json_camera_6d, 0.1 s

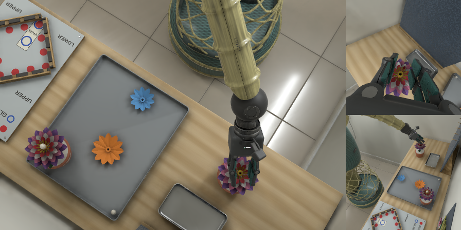R 185 160 1173, 2 82 57, -100 3 -1, 37. Camera 1382, 0 -21 -98
{"arm": {"position": [0.185, 0.160, 1.173], "rotation": [0.025, 0.573, -0.819, -0.999, 0.031, -0.009], "gripper": 0.037}}

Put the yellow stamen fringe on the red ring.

{"arm": {"position": [0.185, 0.160, 1.175], "rotation": [0.027, 0.573, -0.819, -0.999, 0.031, -0.011], "gripper": 0.037}}
